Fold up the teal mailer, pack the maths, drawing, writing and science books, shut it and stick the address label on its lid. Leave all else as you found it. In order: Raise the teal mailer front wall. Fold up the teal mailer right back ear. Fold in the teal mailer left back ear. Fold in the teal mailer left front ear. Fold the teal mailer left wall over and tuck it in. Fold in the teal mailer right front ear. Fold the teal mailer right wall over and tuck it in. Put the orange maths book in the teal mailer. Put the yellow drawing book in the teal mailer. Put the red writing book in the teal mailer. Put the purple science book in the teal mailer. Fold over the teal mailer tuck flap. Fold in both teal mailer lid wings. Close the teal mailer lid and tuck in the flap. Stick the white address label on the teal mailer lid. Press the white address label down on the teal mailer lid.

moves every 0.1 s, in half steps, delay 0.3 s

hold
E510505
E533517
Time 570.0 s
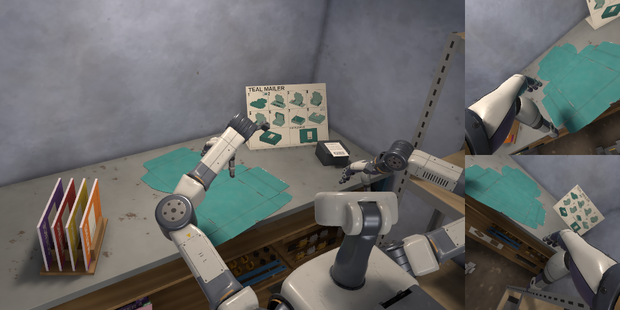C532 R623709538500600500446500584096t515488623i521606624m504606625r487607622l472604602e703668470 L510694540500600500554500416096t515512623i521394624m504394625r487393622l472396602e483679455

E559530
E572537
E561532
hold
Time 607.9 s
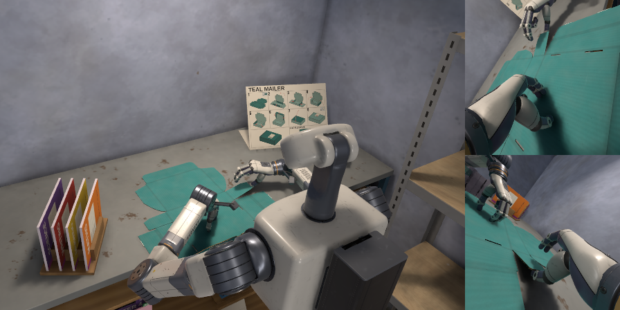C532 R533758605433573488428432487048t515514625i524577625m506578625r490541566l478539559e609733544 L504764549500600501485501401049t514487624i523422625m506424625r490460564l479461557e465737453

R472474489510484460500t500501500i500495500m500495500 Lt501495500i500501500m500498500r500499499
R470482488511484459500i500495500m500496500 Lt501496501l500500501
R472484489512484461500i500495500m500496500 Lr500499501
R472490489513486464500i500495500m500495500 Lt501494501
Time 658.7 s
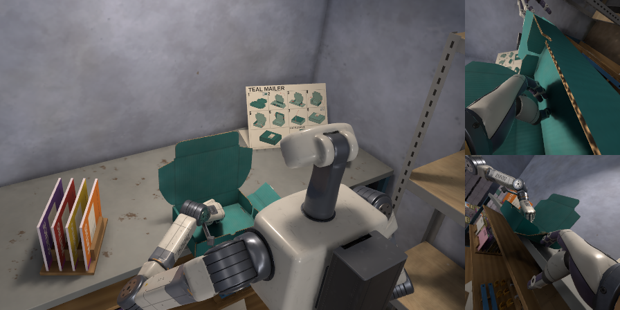C532 R585761559435576505424435505085t515495625i524594626m507595626r490540566l478539560e650753481 L502764549477584550417510445020t515471625i524436625m507435625r490460566l478461560e461739440

R401444500500486476500i500498500m500495500
R395462497500484482500t500503500i500498500m500495500
R396478500501484489500t500503500i500498500m500495500 Li504481503
R410494508499484493500t500503500i500498500m500495500
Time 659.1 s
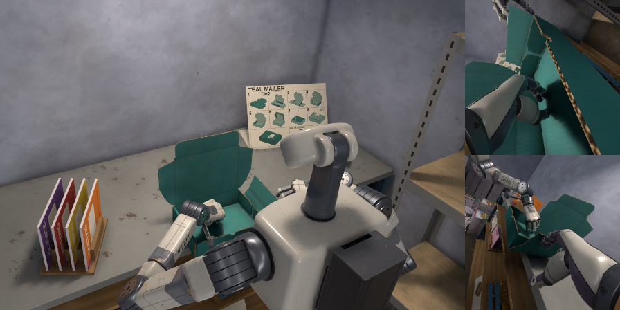C532 R570746558450587498413450497073t515500625i524589626m506589626r490540566l478539560e656747498 L502764549477584550417510445020t515471624i524436625m507435625r490460566l478461560e461739440

R424504515501484494500t500503500i500498500m500495500
R435512520501482494500t500503500i500497500m500495500
R439520518503480495500t500503500i500495500m500495500
R445530514503482493500t500504500i500494500m500494500
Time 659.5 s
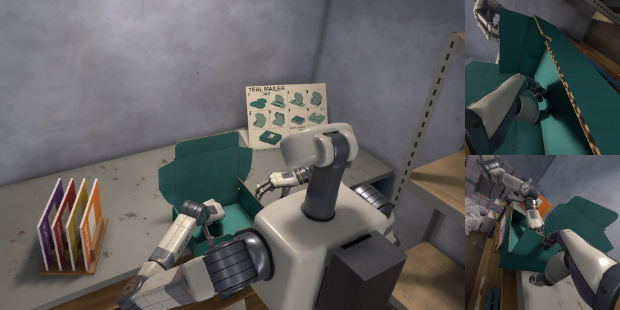C532 R552742558458591494410458487064t515504625i524582626m506582626r490540566l478539560e648744517 L502764549478584550417510445020t515471624i524436625m507435625r490460566l478461560e461739440

R451536510507484490500i500494500m500494500 Li504480502
R460538510512488484500t500504500i500495500m500494500
R466540511515490478500t500504500i500495500m500494500
R472546513515494472500t500504500i500495500m500494500 Li505481503
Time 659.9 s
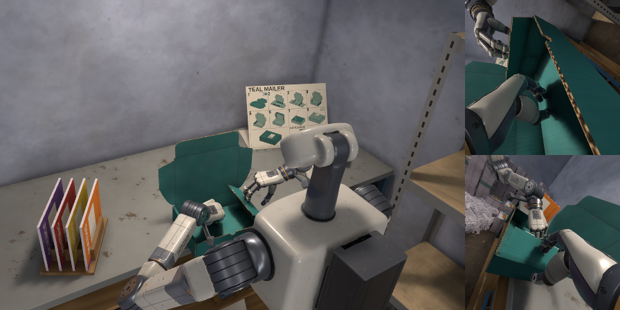C532 R541745559463593491411462474051t515508625i524572625m506576626r490540566l478539560e637743526 L502764549478584550417511445021t515471624i523436625m507435625r490460566l478461560e461739440

R476548518517496468500t500505500i500495500m500494500
R484544521519496469500t500506500i500495500m500494500
R487536523521496470500t500503500i500499500m500499500
R491534524519496469500t500509499i499498499m500497499r500500499l501500499
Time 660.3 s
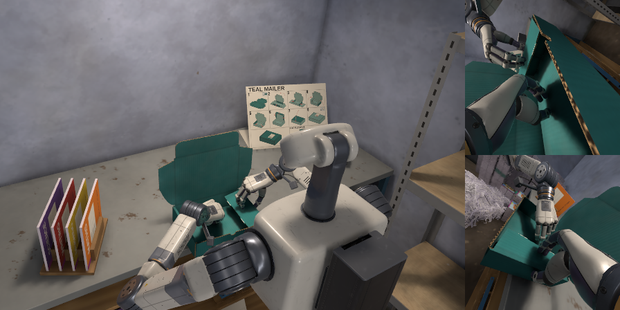C532 R536752561478598498408479466040t515512625i524566625m506568626r490540566l478539560e630741532 L502764549477584550417510445021t515471624i524435625m507435625r490460566l478461560e461739440

R491534524520496467500l501500498
R496530518521496470500t500506499i499497499r500501498
R499526513520496472500t500503500l500500498
R502524510517498473500t500506499i500495499m500495499
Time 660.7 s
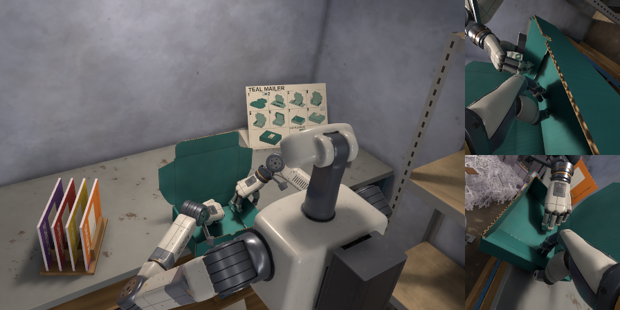C532 R535758564499599511408503462033t515516624i524563625m507565625r490540565l479539559e624738537 L502763549478583550417511445021t515471624i524435626m507435625r490460566l478461560e461739440

R502522510513498473500r500500499
R502516510512500475500t500505499i500496500
R505514509509502476500t500507499m499496499
R506514511t500510499
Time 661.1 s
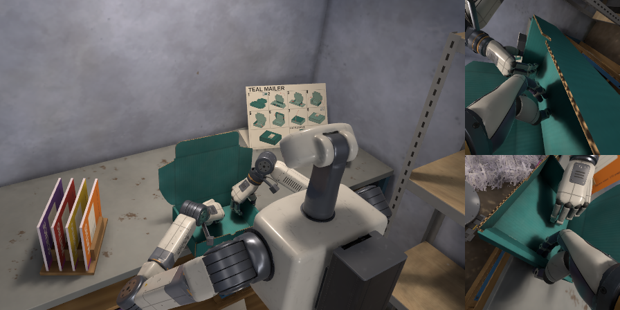C532 R535761566517595524411526462026t515520624i523560624m507562624r490541564l479539557e619735541 L502763549478583550417511445021t515471624i524435626m507435625r490460566l478461560e461739440

R508514515502502490500t501512499i499494499m499494499r500500499l500501499 Li505486501
R512512517t501514498i499493498m500493498
R514510518 Li505488501
R515506516t500512499i499491498m499491498 Li504490501
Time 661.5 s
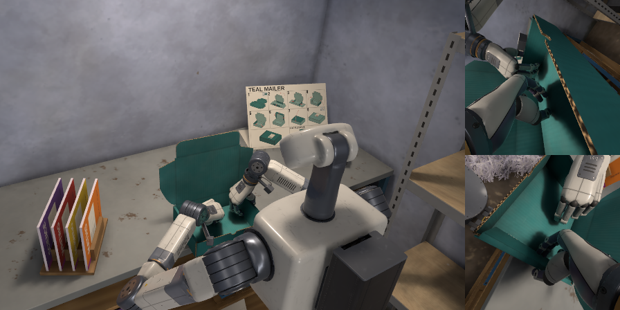C532 R535761566527592528414536463032t515517624i524562625m506564625r490541563l479539557e615733543 L502763549478583551417511445023t515471624i524432627m507435625r490460566l478461560e461739440

R513502515 Li504492501
R510498511i499489497m499489497 Li504495501
R508496511t501511499r500500499e495500502 Li504497501
Rt501512498i498488496m500487495l501500499 Li503500500
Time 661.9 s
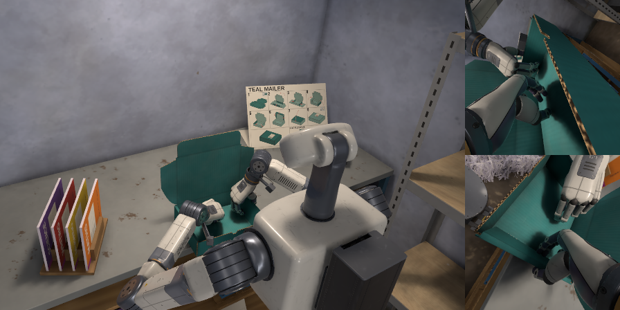C532 R537761568527592528414536463029t516520624i524564626m506566626r490541562l478540556e616733543 L502764549478583551417512445025t515471624i524427627m507435625r490460566l478461560e461739440

Ri498487496 Li503501500
Rt500510498i498487496m499487495 Lt500499500i503503500
Rt500510498i498487496m499488495r500501499 Li503505500
Rt500511498m499489495 Li503506500
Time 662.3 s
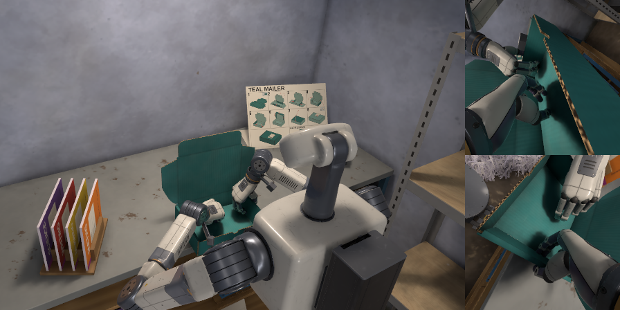C532 R538761568528592528415537464024t516524624i524562626m507564626r490541561l479540556e616733543 L502764550478583551417512445025t515471624i524426627m507435625r490460566l478461560e461739440

Rt500514497i497487496m499487495l500500499 Li502507500
Rt500515496i497486495m499487495 Li502508499
Rt501516496i498485495m499487495r500500499 Li502509499
Rt501517496i498486495m500488495 Li501509499
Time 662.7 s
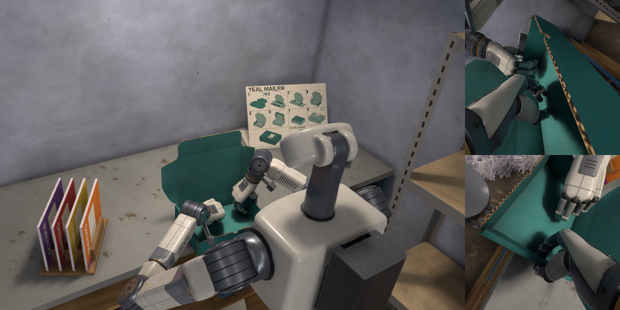C532 R538761569529591528415538464017t516527623i524558625m506560624r490541561l479540555e616733543 L503763550478583551417512445024t515471624i524429626m507435625r490460566l478461560e461739440

Rt501518495m500490496 Li501510498
R495500502t500514496i498491497m500493497 Li501510498
R498504508t500505499i500497499m499497499 Li501511498
R501510512t500498500i500501500m499501500 Li501511498
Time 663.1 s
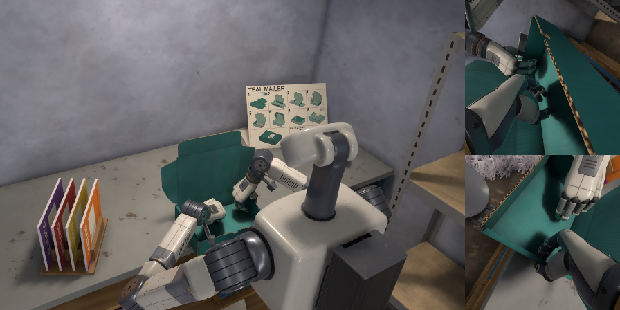C532 R539760569529591528415538464007t516530623i523552624m506553623r490541560l479540554e616733543 L503763550478583551417512445023t515471624i524430626m507435625r490460566l478461560e461739440

R500516513t500496499i500503499m500503499 Li500512498
R498522510t499495499i500504499m500505499 Li500513497
Rt499491501i501515500m500514501r500500502l500500502 Li500514497
R497512501t499495502i501517501m500516502l500499503 Li500514496
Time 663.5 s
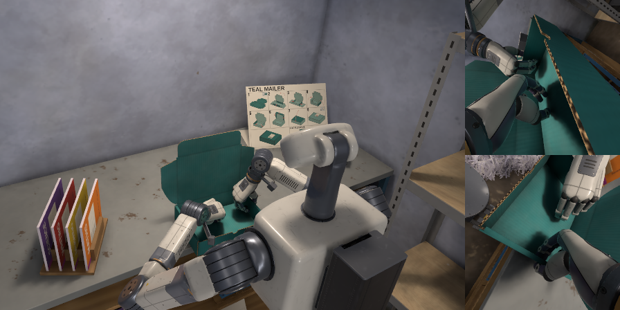C532 R539761569528592529415538464011t517529623i523554625m506555624r490541560l479540554e616733543 L503763550478583551417512445022t515471624i524431626m507435625r490460566l478461560e461740440

Rt499500502i500513501m500511502
Ri500506501m500502501r500500502l501499503 Li500514496
Rt500502500i500506501l500500502
Ri501506502r499500502l500500502 Lt500501500
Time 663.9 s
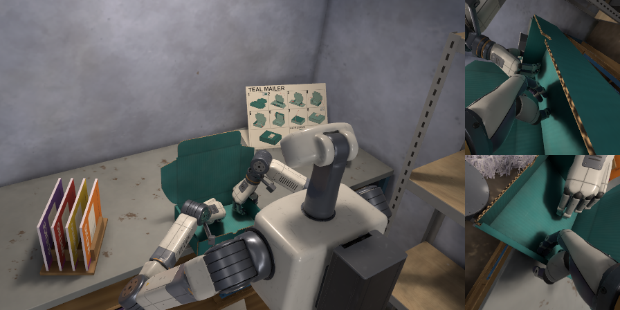C532 R539763570529591529415539464032t516521624i524566624m506570625r490541562l478539557e616733543 L503763550478583551417512445021t515471624i524434626m507435625r490460566l478461560e461740440

Rt500507500i501500502m500495500r500499503 Li500507498
R498506504t500505500i500499501 Lt501501500i500506499
Rt500505500i500496500m500495500 Li500505499
Rt500505500i500495500m500495500
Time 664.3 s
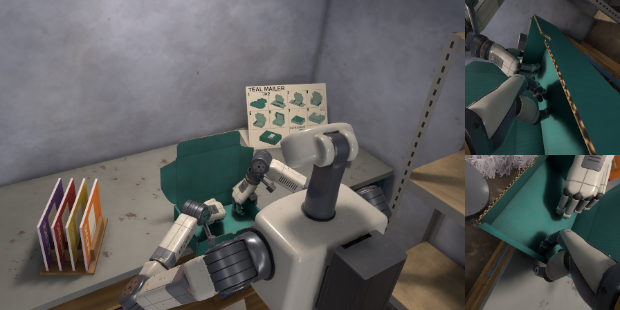C532 R539763570529591529415539464030t515524624i523568625m506570625r490541564l478539559e616733543 L503764550478583551417512445018t515471624i524439624m507435625r490460566l478461560e461740441

Rm500495500 Li500504500
Rt500499500i500496500m500495500 Li500503500
Ri500495500m501500500
Ri500495500 Li500502500
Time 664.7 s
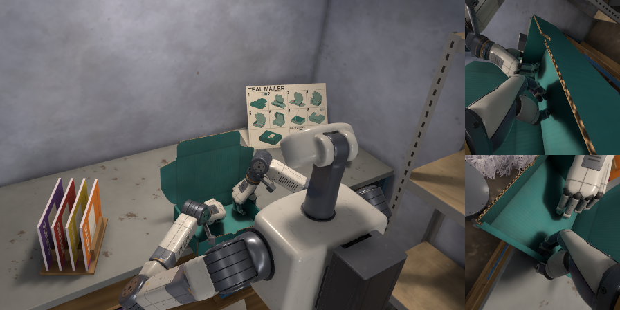C532 R539763570529591529415539464017t515531625i523563625m506563625r490540566l478539559e616733543 L503764550478583551417511445019t515471624i524439624m507435625r490460566l478461560e461740441

Rt500505499i500499500m500498499
Rt502521494i498492497m499489496r500500498l500500498 Li501501500
Rt504535485i497484493m499483492r500500497l501500497 Li501500501
Rt505537481i496479490m499480489
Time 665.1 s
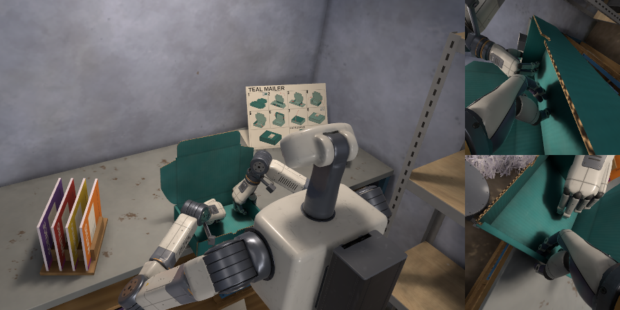C532 R539763570529591529415539464017t515529625i524559626m507562625r490540566l478539560e616733543 L503764550478583551417511445019t515471624i523438624m507435625r490460566l478461560e461739440

Rt504534482r500500497l501501497 Li501500501
R500500504m499479489 Li502499501
R500496509t507534482i504481491r500500497l500500498 Lt501501500i502499501
R502492510l500500498 Li502498501
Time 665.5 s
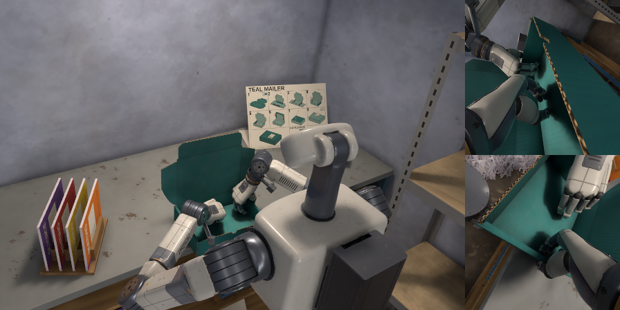C532 R539763570529592528415538463006t514537623i518557624m504559625r490541564l479539557e616733543 L503764550478583550417511445019t515471624i523438625m507435625r490460566l478461560e461739440

R506486510t505534482r499500497l500500498
R509482509t503534482i496482492r499500497l500501498 Li502497501
R509480509
R506482510i495483492r500501497l500501498 Li502499501
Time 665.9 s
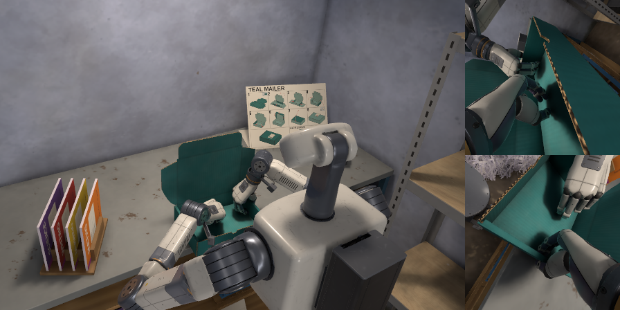C532 R539763570528592528415537463006t517537623i525557624m508559625r490542562l479540554e617733543 L503764550478583551417511445019t515471624i523438625m507435625r490460566l478461560e461739440

R504482511 Lt499500500
hold
Rt502533482i498481491m497478487l500501499
Li503501501
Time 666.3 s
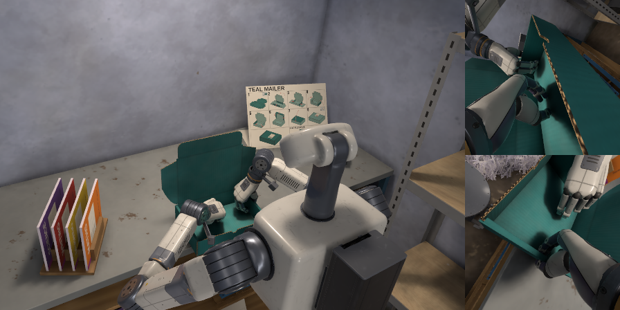C532 R540761570528592528415538463006t517538623i522558624m508559625r489544560l479541552e617733544 L503763550479583551417512446022t516472624i523434625m507435625r490460566l478461560e461739440

hold
Li503502500
R504494506507502510500
R507500503510500525500 Li502503500
R508502502514498535500
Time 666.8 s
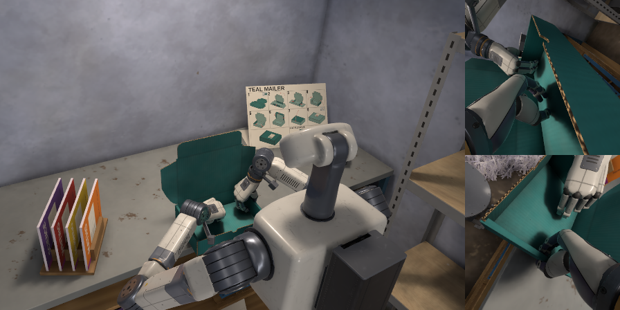C532 R540761570529592528415538463006t516538623i522558624m507559625r489545559l478542551e617732544 L503763550479583551417513446022t515472624i524434626m507435625r490460566l478461560e461739440

R505496503516496541500
R505492504515494543500i498483492m498481488r500499499 Li501505500
R505492504515492543500t502535481i498485494m498483490
R505496504515490544500
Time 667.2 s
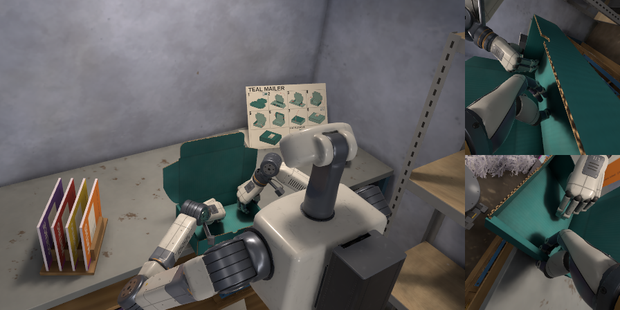C532 R541763570514593533411527463005t516537623i522556624m507557624r489546559l478542551e624735540 L503763550479583551417512445022t515472624i524433626m507435625r490460566l478461560e461739440

R505498503515488544500t500537479i499488494m498486491 Li501506499
R505500503515486544500 Li500507498
R505502504514484542500
R503506504514482540500 Li500507498
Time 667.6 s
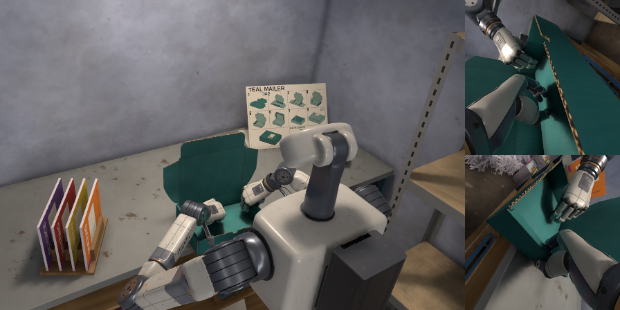C532 R540762570487590542409507458003t518535624i521554624m508554623r489546559l478542551e637738533 L503763550479583551417512445022t515472624i524433626m507435625r490460566l478461560e461739440

R503510504514480540500t498537480i498488495m500486491e539510454 Li501507499
R503520504512486530500 Li501508499
R500532504
R496544503 Li500509499
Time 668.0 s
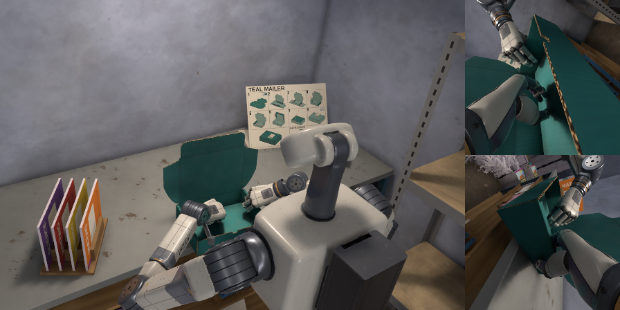C532 R541761570461579547415489448003t519536623i523554624m505554623r489546559l478542551e648738526 L503764550479583551417512445022t515472624i524433625m507435625r490460566l478461560e461739440

R496556503500502500500t502536479i496485492m502485491
R496562503500504496500
R496566503502508490500 Li500511497
R495508511498500499500 L495508511498500499500i500512497
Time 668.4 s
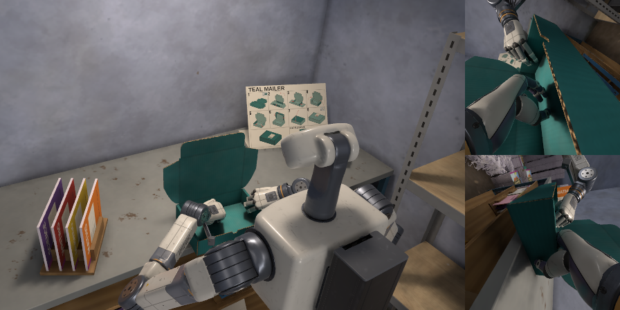C532 R541761570451572549419483444003t518537623i525555624m503555624r489546560l478542551e651740521 L503763549478583551417512445022t515472624i524432626m507435625r490460566l478461560e461739440

hold
Li500511497
Rt502534481 Li500505498
Li500502499
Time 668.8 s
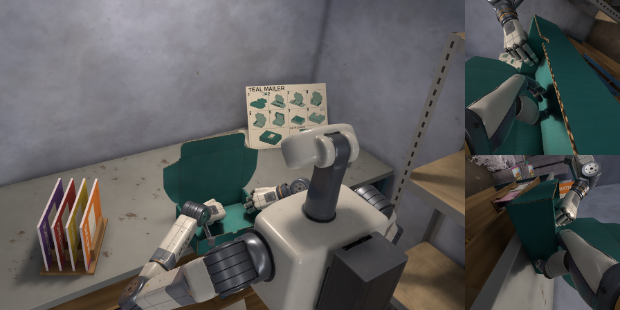C532 R541762570455574550417486446003t519538622i526555624m507556624r489546559l478542551e650740521 L503763550479583552418513445020t515472624i524438625m507435625r490460566l478461560e462740440

Lt501502500i501497500m500497500
L498488499t501506500i502491501m500495500
L498464499t501507501i502489502
L497430501i499489502
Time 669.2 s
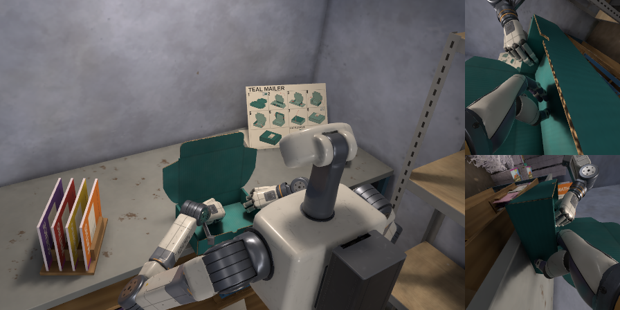C532 R540761571453573550418485446003t519538622i526556624m507556624r489546559l478542550e650740522 L503764550478583551417512445017t514471624i524443623m507435625r490460566l478461560e461740440

L496408500t500501500i498494501
L473414487506508501500
L440436467514516502500
L408470450519524502500
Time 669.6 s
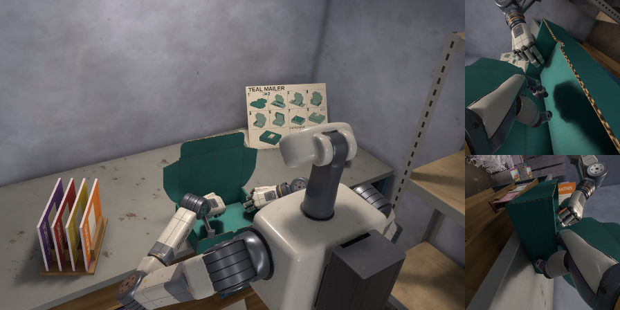C532 R540761571453573550418485445003t519538622i526556624m507556624r489546558l478542550e651739522 L502755550478583551417512445032t515478625i525431625m507431625r490460566l478461560e460737442

L397490443521528503500
L414528453519522502500
L441566470513514501500
L471590486506508501500
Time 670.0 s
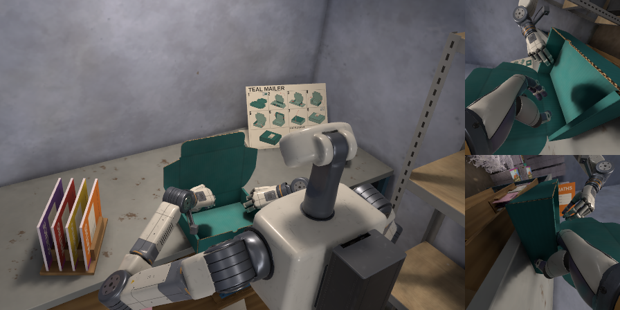C532 R540761571453573550418484445003t519538622i526556624m507556624r489545558l478542550e651739522 L491743544483578561411515456031t515477624i524430625m507431625r490460566l478461560e451730435

L486584496
L498558499
L500528500
hold
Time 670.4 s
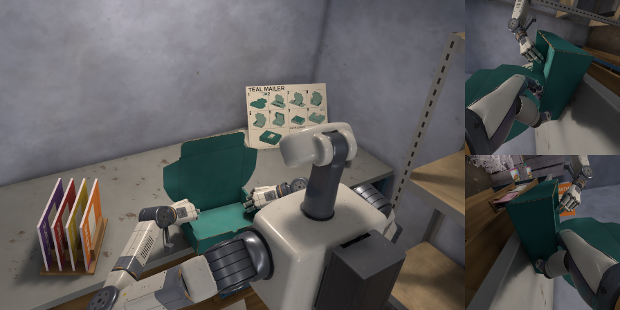C532 R540761571453573550418484445003t519538622i526556624m507556624r489545558l478542550e651739522 L480755538489572568408517466031t515477624i524430625m507431625r490460566l478461560e447728421

hold
hold
hold
L498502504
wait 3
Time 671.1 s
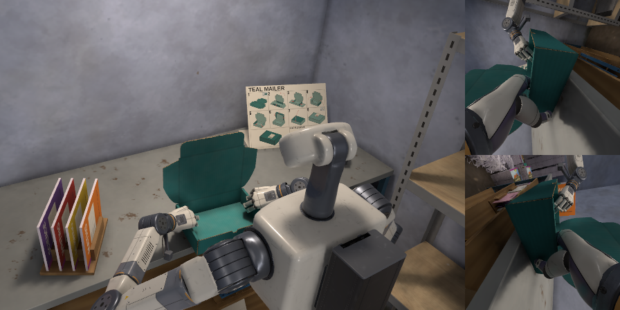C532 R540761571453573550418485445003t519538622i526556624m507556624r489546558l478542550e651739522 L480760538489572568408517466031t515477624i524430625m507431625r490460566l478461560e449731419

L501502503501500498500t500495500i500505500m500504500
L503504504
L503506504t500495500i500505500m500504500
L501506503t500496500i500505500m500504500
L499510502501502498500t500496500i500505500m500504500
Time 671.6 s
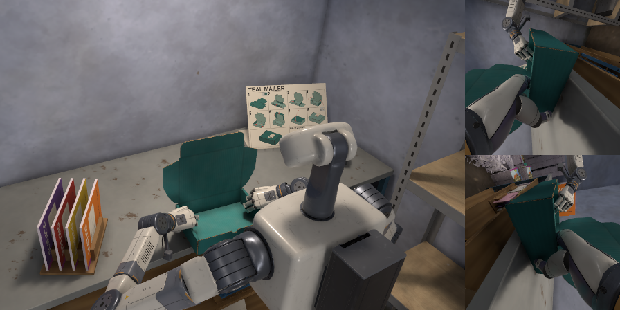C532 R540761571453573550418485445003t519538622i526556624m507556624r489546558l478542550e651739522 L480760538489572568408517466030t515476624i524431625m507431625r490460566l478461560e449731420

L500514500t500496500i500505500m500504500
L500524500501502498500t500496500i500505500m500504500
Rt501534482m498483490r500499499 L500536500t500496500i500505500m500504500
L500550500496498503500t499496500i500505500m500505500
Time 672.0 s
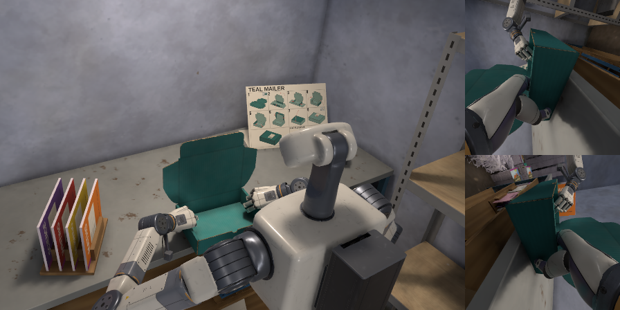C532 R540761571453573550418485445003t519538622i526556624m507556624r489546559l478542550e651739522 L480760539490572569408519467017t515470624i524438625m507437625r490460565l478461560e449731420

L501560498491494505500t499501500i500505500m500505500
L501566498487492509500i500501500m500505500
L502568496486490511500t501484495i498508497m499506497r500501502l500500499
L500568496484486515500t504468486i496515493m499513492r500501501l501500497
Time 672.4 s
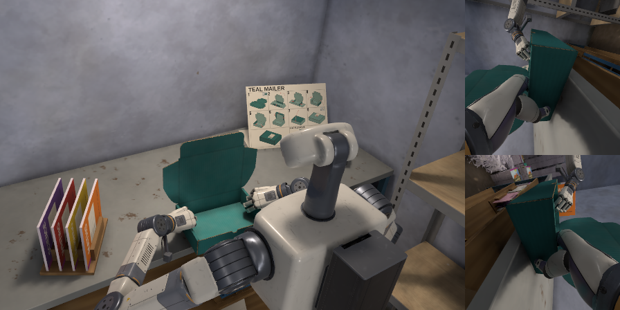C532 R540761571453572551418485445003t519538622i526556624m506556624r489545558l478542550e650739522 L480761539490570571408520467008t515466625i524443626m507442625r490459563l478461560e450732419

L501566494482484516500t506459477i495521489m498518488r500501499
L501564494482484516500t506461478r500500499l501499497
L499560493484488515500t506461478r500500499l501499498
L497546492491498505500r500500499l500499498
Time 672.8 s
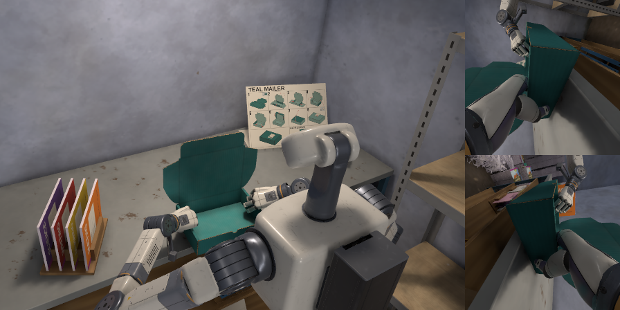C532 R541761571453572551418485445003t519538623i526556624m505556624r489545558l478542550e650740522 L480761540480571567409513460004t515464624i523445626m507444625r490457559l478461558e450732421

L495532491498508495500l500500498
L493518490503518484500
L494506493507520481500l500499498
L496504494507516486500
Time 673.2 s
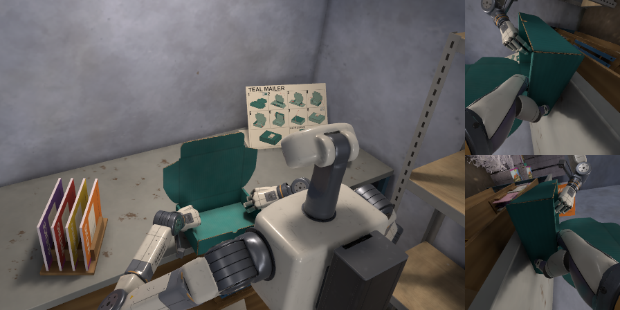C532 R541762571453572550418484445003t519538623i526556624m505556624r489545558l478542550e650740521 L480761540470573561412504453003t514463624i524446625m507445624r490456556l479460555e451734423

L497504496
Lm498518489l500499498
hold
hold
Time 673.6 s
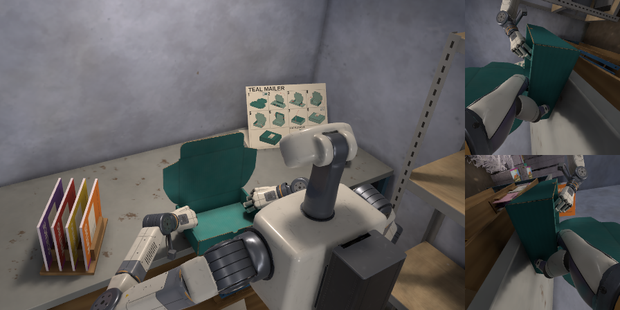C532 R540762571453572550418485445003t519538623i526556624m505556624r489545558l478542550e651740521 L480761539483573566409513462003t515463624i524445625m507445624r490456556l478459553e449731420

R487506518499498502500 L488502516501500498500
R473504534 L478502534501498498500
R459504554499498502500 L466502548501496498500
R453504562499496502500 L462502553501496498500
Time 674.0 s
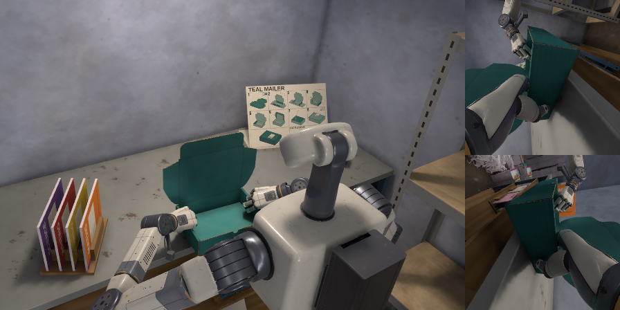C532 R540762571453572550418485445003t519538623i526556624m505556624r489545558l478542550e651739522 L480761539485573567408515464003t515463624i524445625m505444624r490457557l478458551e449730420

R452504564 L458502556500496500500
R452504564501496503500 L460502556500496500500t505462479i495522490m500519489
R452504564502496501500 L461502555
R452504564502496501500t500534481i494484492r500499499 L461502555503496499500
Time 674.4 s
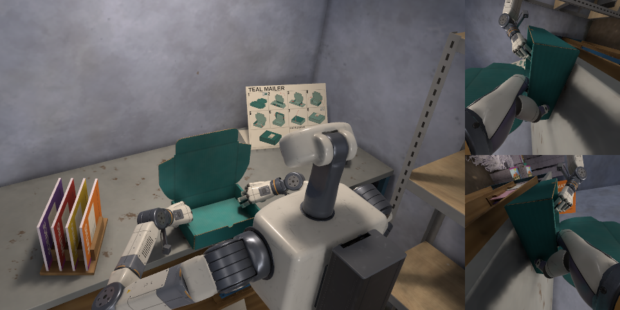C532 R534761579452573549419484444003t519538623i526556624m505556624r489545558l478542550e642740527 L475761546484573567409515462003t515463624i524445625m505444624r490457556l478458551e449731426

R452504564500496500500 L458502556503496499500
R453502562499496502500 L461502555503496499500
R456502557 L464502549500496500500
R463502547501498503500 L472502540
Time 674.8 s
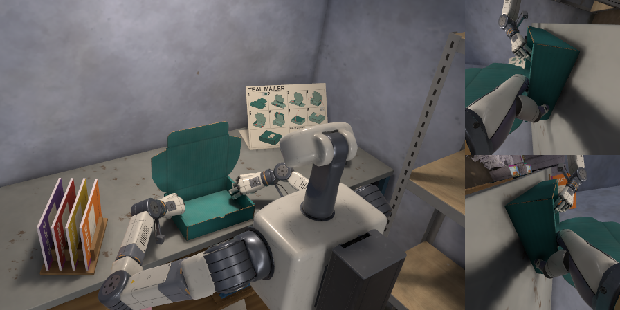C532 R527761590451573548420485442003t519538623i526556624m505556624r489545558l478542550e629739535 L468761555483573566410515460003t515463624i522445626m505444625r490457556l478458551e451730436

R478502527 L482502525502498501500
R490502511 Lt504462479i497522488
R497502501501500503500
Lt503465481i497521489m500518489r500500499
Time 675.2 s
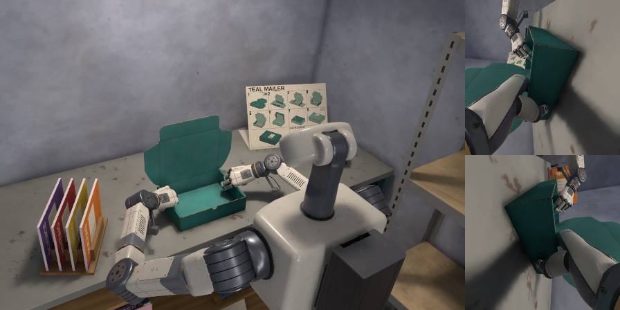C532 R517762602450573546422485439003t518538623i521556624m505556624r489545558l478542550e616736541 L460761566481573565411515457003t514463624i522445626m505444625r490457556l478458551e453728446

L502502501t502472487i498517492m500514492
Rt499518493i500491497m500491496 Lt500485495i499509497m500508496
R500500500t500501500i500499500m500499500r500500501 L502500501t500499500i499500500m499500500r500500501
R500498500t500498500i500502500m500502500r500500501 L500498500t500501500i496497500m499498500r500500501
